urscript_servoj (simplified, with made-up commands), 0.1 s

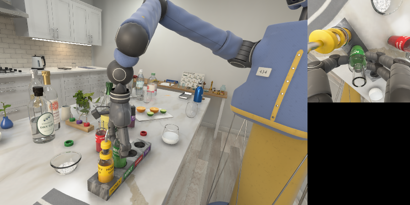R joints 110 19 -125 91 -64 19 -108, 830 -96 102, -3 -4 -100, -4 -100 4, 36, tips 0 -34 159, 15 24 160, -15 26 160. Torso joints 777. Base. Camera 967 364 423, -46 -84 -29, -88 46 9
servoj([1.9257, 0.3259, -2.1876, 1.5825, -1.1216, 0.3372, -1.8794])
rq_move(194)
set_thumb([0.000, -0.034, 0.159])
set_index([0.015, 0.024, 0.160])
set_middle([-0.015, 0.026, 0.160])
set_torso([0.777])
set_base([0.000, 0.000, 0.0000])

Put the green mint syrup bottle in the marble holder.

servoj([1.9053, 0.3257, -2.1865, 1.5788, -1.1137, 0.3183, -1.8789])
rq_move(220)
set_thumb([0.000, -0.015, 0.152])
set_index([0.015, 0.008, 0.152])
set_middle([-0.015, 0.008, 0.152])
set_base([0.000, 0.000, -0.0002])
